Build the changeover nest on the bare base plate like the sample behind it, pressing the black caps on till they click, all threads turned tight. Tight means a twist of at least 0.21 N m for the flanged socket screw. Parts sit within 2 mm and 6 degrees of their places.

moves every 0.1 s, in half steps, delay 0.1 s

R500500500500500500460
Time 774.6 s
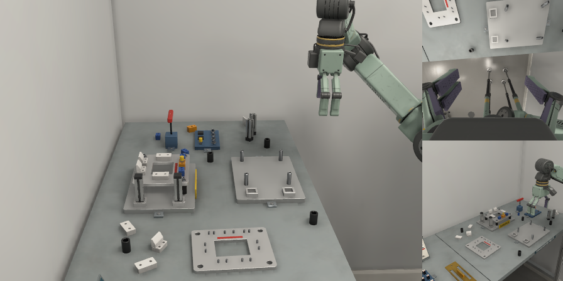C524 R573600526500600500507500600120e608582598

R497518492500500500460
R494544478500500500460
R491570465500500500460
R489588455500500500460
R488594453500500500460e471524490
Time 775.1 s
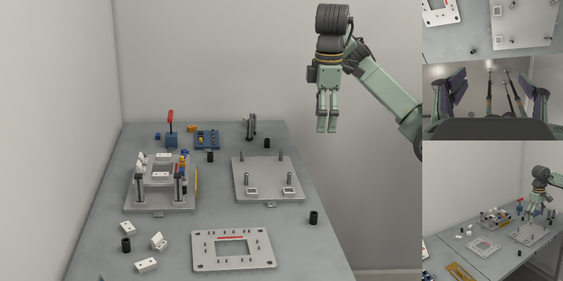C524 R572612520500600500507500600091e604586597

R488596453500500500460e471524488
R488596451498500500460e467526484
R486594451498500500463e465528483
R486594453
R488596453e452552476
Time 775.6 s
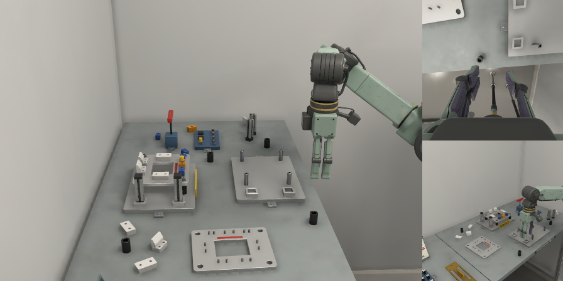C524 R569637508501600501507499600045e595592592

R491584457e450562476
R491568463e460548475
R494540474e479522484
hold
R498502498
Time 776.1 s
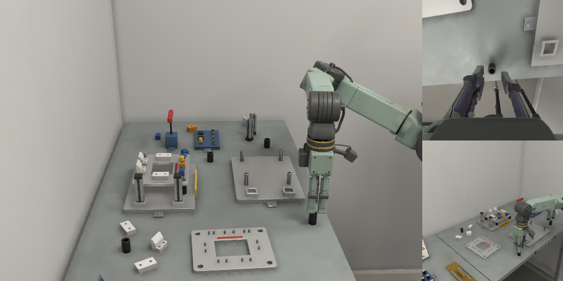C524 R567652500500600500507500600036e587601587

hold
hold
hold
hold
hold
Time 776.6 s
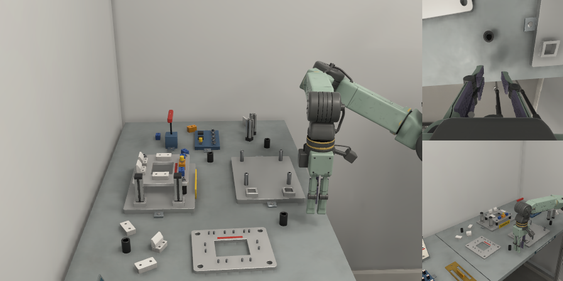C524 R567652500500600500507500600036e587601587

R476494498
R450488498
R428490497
R419498496
R428506497500500502500
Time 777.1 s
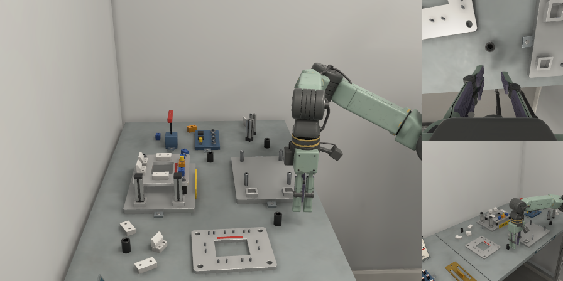C524 R553650499501600500507500600036e584603583

R448512498
R472510498
R488504499
hold
hold
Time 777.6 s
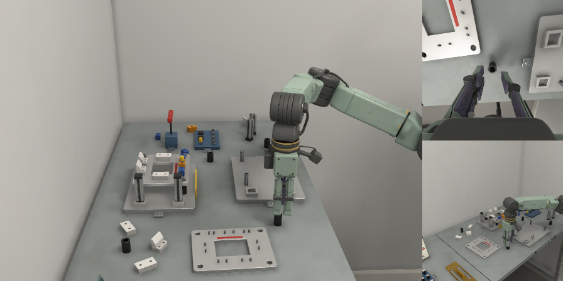C524 R546652499500600500507500600036e582604581

R494512500
R486526501
R488538501
R496538500
R500526500
hold
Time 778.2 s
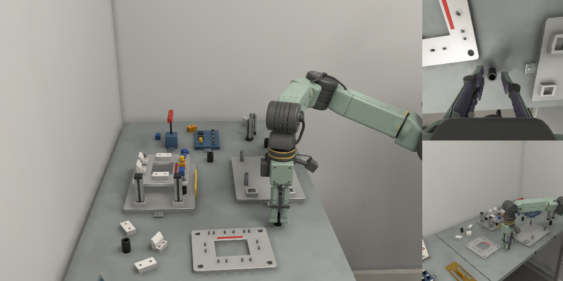C524 R544659499500600500507500600036e581608581

hold
R502498500500500500464
hold
hold
hold
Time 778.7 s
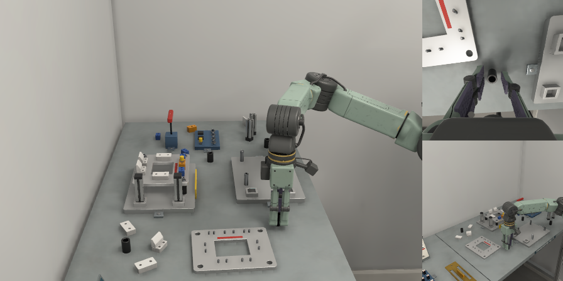C524 R545659499500600500507500600029e581608581

hold
hold
hold
hold
hold
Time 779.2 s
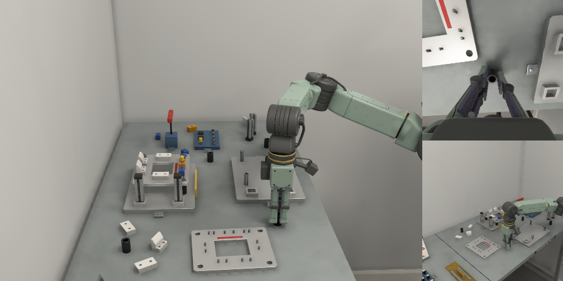C524 R545659499500600500507500600017e581608581

hold
R500496500
R500490500
R500486500
R500482504
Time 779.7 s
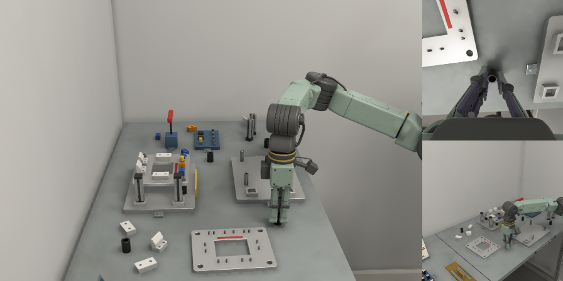C524 R545658499500600500507500600017e581607581

R506470520500508500500
R511456537500516500500
R518446557500524500500
R521446571500526500500
R524456582500528500500
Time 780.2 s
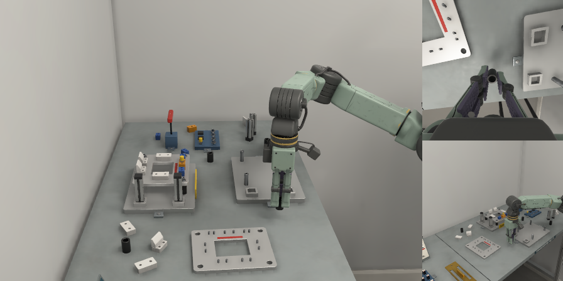C524 R547648508499600500519500598017e588601590

R527468586500528498500
R529482590502528498500
R529492592502528498500
R527498592502528500500
R527502586500526500500
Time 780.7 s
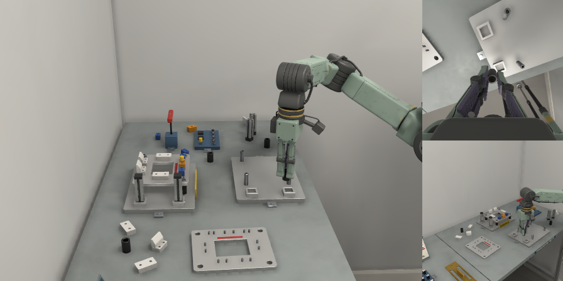C524 R554642530499600500543500591017e604600607

R521512569500522500500
R516520547500516498500e538504529
R508516525502510498500
hold
hold
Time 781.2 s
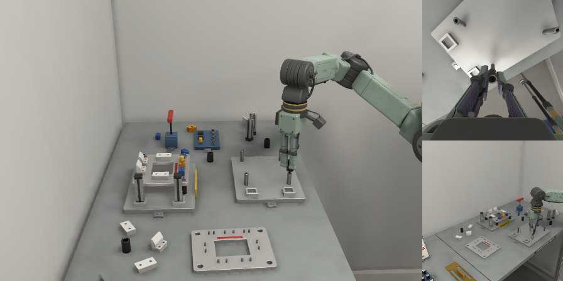C524 R559645544500600500556500583017e613601614

hold
R498504500
R496510500
R496512500
R498512500
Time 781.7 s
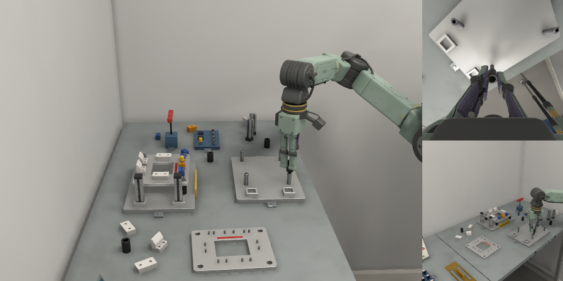C524 R558646544500600501556500583017e612602614

R500516498
R500522498
R500528500
R500530500
R500530500
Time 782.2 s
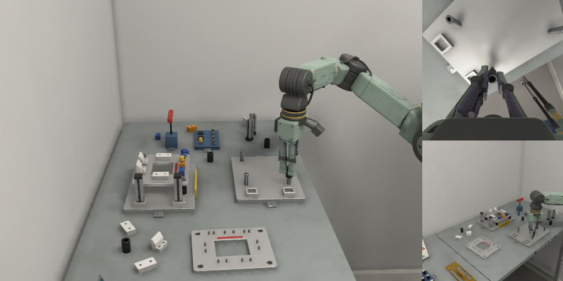C524 R558651544500600501556500583017e612604615

R500528500
R500518500
R500506500498500500500
R498502500
hold
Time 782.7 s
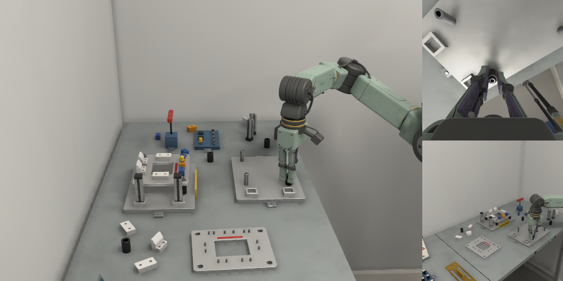C524 R558656544500600500556500583017e612606616

R498502500500500500512
hold
R500500500
hold
hold
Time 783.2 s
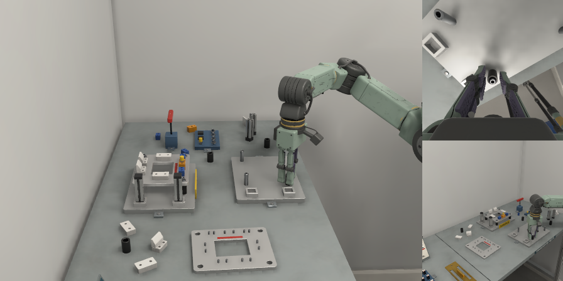C524 R558656544500600500556500583029e612606616

hold
R500490500
R500480500
R500472500
R500468502500500500507
R497458518500506500500
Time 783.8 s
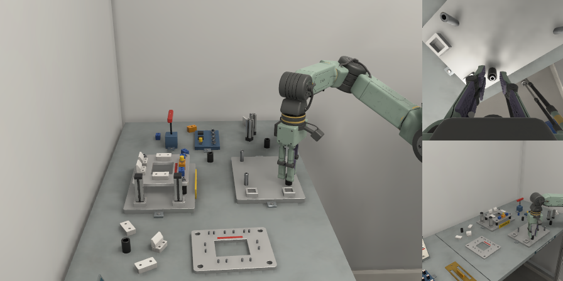C524 R558652544500600500556500583029e612604615

R495452540500512500500
R493466569500518500500
R491486591500520500500
R488498603500520500500
R488502603500520500500
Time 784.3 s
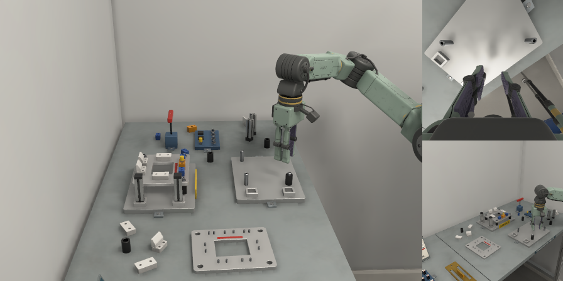C524 R556644559499600500566501575036e622604620

R488502603502522500500
R488500603502520500500
R488500605500520500500
R488500603500520500500
R488502603502522500500
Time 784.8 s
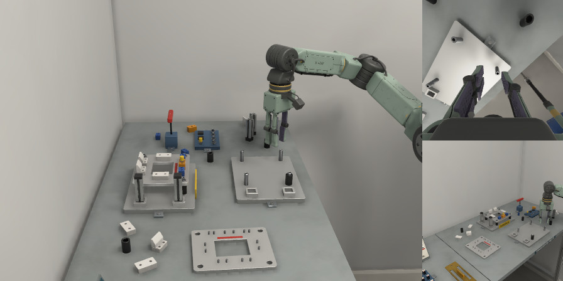C524 R553644586499600499579501562036e632607626

R489504599502520500500
R491516591502518500500
R492526579500516500500
R491534561500514500500
R493534543502512500500
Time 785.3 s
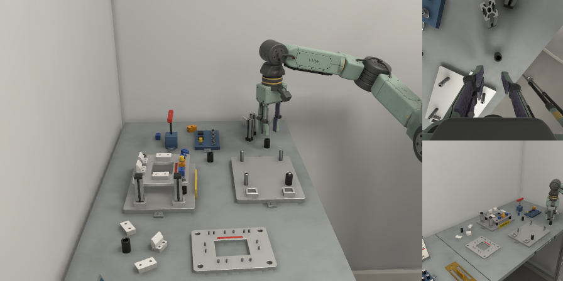C524 R551648609500600499588500548036e636610628

R498522522
hold
R500500502
hold
R500502500
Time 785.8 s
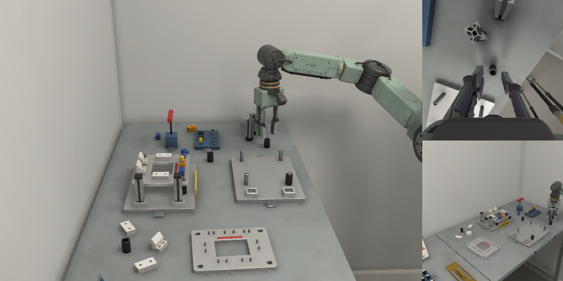C524 R550652614500600500590500545036e637611628

R500514500
R502528500
R502536500
R500536500
R500522500
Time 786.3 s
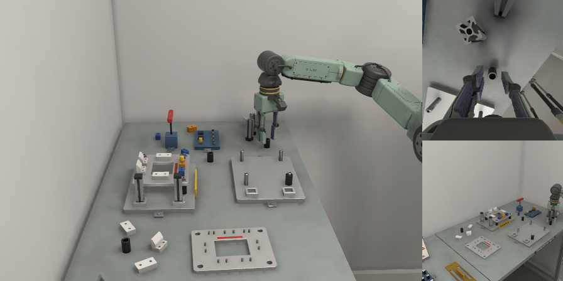C524 R550658614500600500590500545036e638615629

R500510500
hold
R500500498500500500464
hold
hold
hold
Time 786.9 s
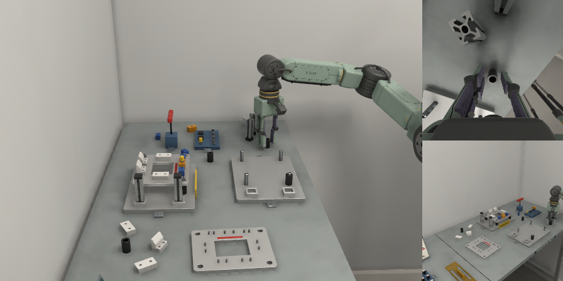C524 R550659614500600500590500545027e638615629

hold
hold
hold
hold
hold
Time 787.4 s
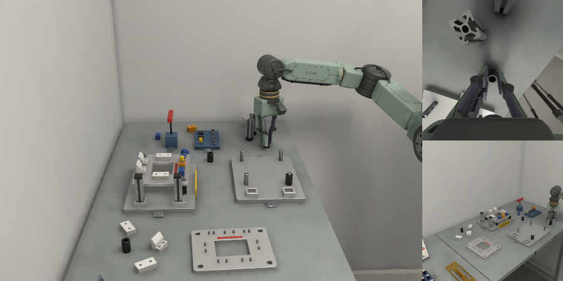C524 R550659613500600500590500545017e638615629

hold
R500494500
R500490500
R500484500
R500482498
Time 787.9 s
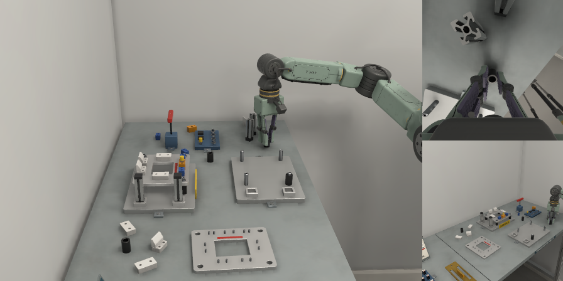C524 R550658613500600500590500545017e638614629

R503464486
R508446471
R510430453e499456488
R514428441
R516444425
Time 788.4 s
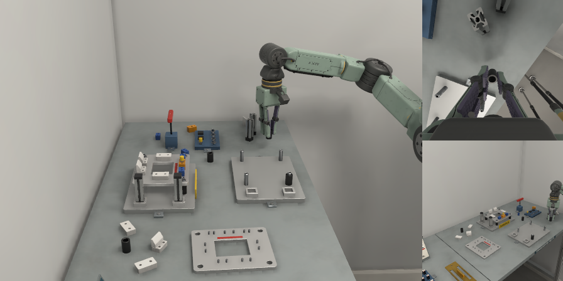C524 R552646607500600501590500545017e637606627

R518470414
R519494410
R518512416
R513526435
R508530453
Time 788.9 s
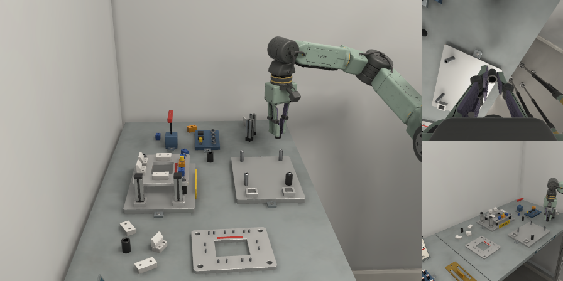C524 R556641586500600501590500545017e634603625

R504522478
R501508492
hold
hold
R500504502
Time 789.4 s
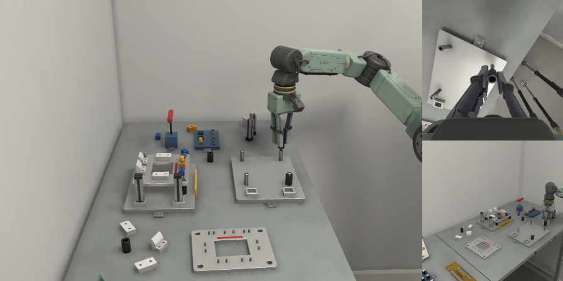C524 R557645581500600500590500545017e634604625

R500510502
R500512500
R500514500
R502518500
R502522500
